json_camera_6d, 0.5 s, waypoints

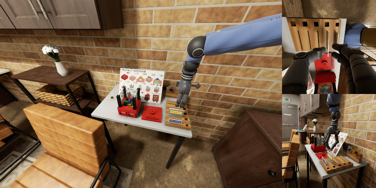R 262 62 644, -3 85 53, -30 50 -81, 16, tips 0 -20 177, 15 18 178, -15 18 178. Base. Head 4 37. Camera 586, -1 -80 -60
{"arm": {"position": [0.262, 0.062, 0.644], "rotation": [0.954, 0.182, -0.238, -0.298, 0.502, -0.812], "gripper": 0.016, "thumb": [0.000, -0.020, 0.177], "index": [0.015, 0.018, 0.178], "middle": [-0.015, 0.018, 0.178]}, "base": [0.000, 0.000, 0.000], "head": [0.071, 0.648]}

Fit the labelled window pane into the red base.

{"arm": {"position": [0.275, 0.068, 0.644], "rotation": [0.970, 0.139, -0.198, -0.241, 0.510, -0.826], "gripper": 0.016, "thumb": [0.000, -0.021, 0.177], "index": [0.015, 0.019, 0.178], "middle": [-0.015, 0.019, 0.178]}, "base": [0.000, 0.000, 0.000], "head": [0.070, 0.648]}
